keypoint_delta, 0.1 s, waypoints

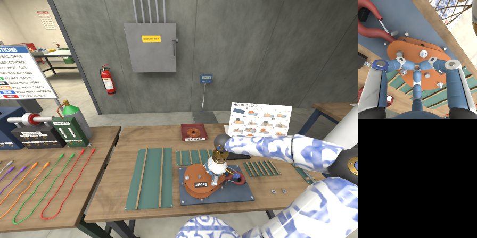R 179 640 359, 1 100 0, -96 1 -29, 12, tips 0 -15 131, 12 6 132, -12 6 132. Base. Camera 744, 0 60 80, 100 0 0

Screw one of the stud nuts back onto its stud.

R403500510477499508519499492t500505497i492496495m508496495 B500500500
